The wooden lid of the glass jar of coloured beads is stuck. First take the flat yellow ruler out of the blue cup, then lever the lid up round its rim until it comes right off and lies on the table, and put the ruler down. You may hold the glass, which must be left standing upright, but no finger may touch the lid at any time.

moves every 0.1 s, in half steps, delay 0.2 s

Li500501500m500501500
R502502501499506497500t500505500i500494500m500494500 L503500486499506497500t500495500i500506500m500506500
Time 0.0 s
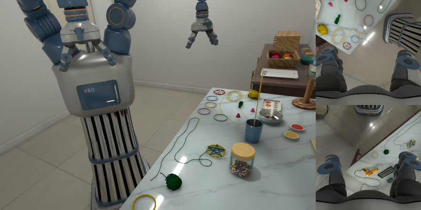C527 R443533395500600500596500528114t500428616i515570617m485570617e385444432 L550546503500600500404500472114t500572616i515429617m485429617e496437512

R505506504496512492500t500511500i500488500m500488500 L510498465499514496500t500488500i500512500m500512500
R509512505496520486500t500511500i500489500m500489500 L515498442501522492500t500488500i500512500m500511500
R511516506495528484500t500510499i500490499m500490499 L519498424499530489500t500489499i500511499m500511499
R511516506493530483500t500510499i500490499m500490499 L520498414498534487500t500490499i500511499m500511499
R511516506494530481500t500511500i500489500m500489500 L523496413498534487500t500489500i500511500m500511500
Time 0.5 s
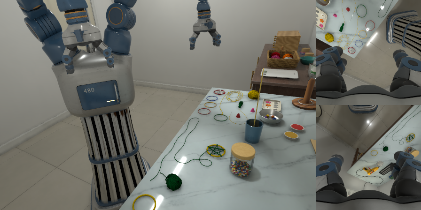C527 R445536396507600497598493516098t500438617i515559618m485559618e384443433 L553546493505600500401504485098t500561616i515441618m485441618e497437510

R511516506494532481500t500511500i500488500m500488500 L523496413498534487500t500488500i500512500m500512500
R513516506494532481500t500512500i500488500m500488500 L522498415497534489500t500488500i500512500m500512500
R513516506494530481500t500511500i500488500m500488500 L522498415497536489500t500488500i500512500m500512500
R512518508494530481500t500511500i500488500m500488500 L522498415498536487500t500488500i500512500m500512500
R510518508494530481500t500512500i500489500m500489500 L522496415496534486500t500488500i500512500m500512500
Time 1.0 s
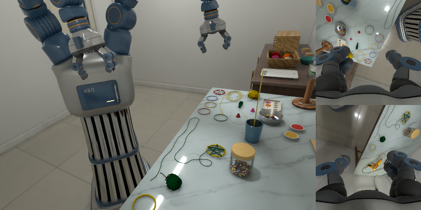C527 R448540397522597487596476487069t500453616i515545618m485545618e384440436 L559545469515599495403516518067t500546616i515456617m485456617e501440504

R511516506494530481500t500509498i500493499m500493499 L522496417498532487500t500496499i500504499m500504499
R515516507494530479500t500502500i500498500m500498500 L519498430497528489500t500486495i500512497m500512497
R516518508496530480500t500503499i500498499m500498499 L513498449498522493500t500496500i500503500m500503500
R511514506499522485500t500512496i500490497m500490497 L507498473499512496500t500490497i500508498m500508498
R503504503498510493500t500502500i500498500m500498500 L503498491t500502502i500499501m500499501
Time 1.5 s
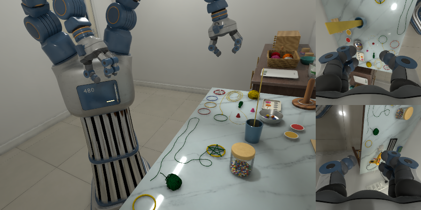C527 R452545399535590473582457462047t500465616i515534617m485534617e391438443 L565545447524596487415527545039t500531614i515469616m485469616e506444495

Rt500506499i500495499m500495499
Rt500496502i500503501m500503501
R500500500
hold
hold
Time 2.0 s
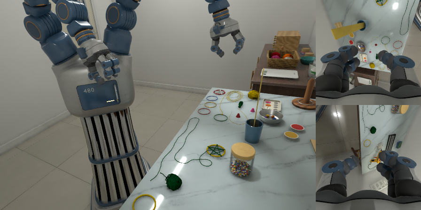C527 R452547400537588470577453457037t500470615i515530616m485530616e396438446 L565544445525596486417528548038t500531616i515470617m485470617e506445494

hold
L499500502
L499500502
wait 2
R507508504501512490500 L518500483
R516516508500524481500 L542502463
R521520507499528477500 L561506445500498500500
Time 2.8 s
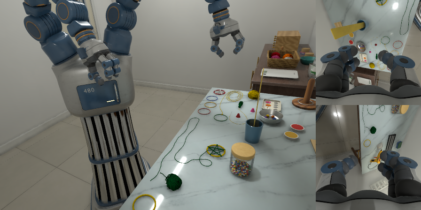C527 R453547400537588470576452456042t500467616i515532617m485532617e396438446 L566544445525596486417528548039t500532616i515470617m485470617e506445494

R521520507500528475500 L572508436
R519520506503526473500 L574506430
R519518506503524473500 L570506435498498499500
R523518508505524472500 L553504448
R523518508504522474500 L536502468
